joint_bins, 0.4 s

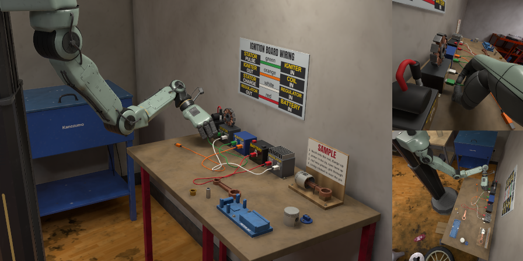R joints -43 31 72 -51 -104 117, 641 274 23, 43 -4 -90, 17 -98 13, 0, tips 22 44 129, 25 67 131, 8 53 90, -13 49 80. Torso joints 564. Base. Camera 217 -1505 734, 18 92 -35, 98 -19 0

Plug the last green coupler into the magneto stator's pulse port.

129 133 120 129 131 130 0 129 133 126 129 123 125 128 128 127 128 128 126 128 128 128 128
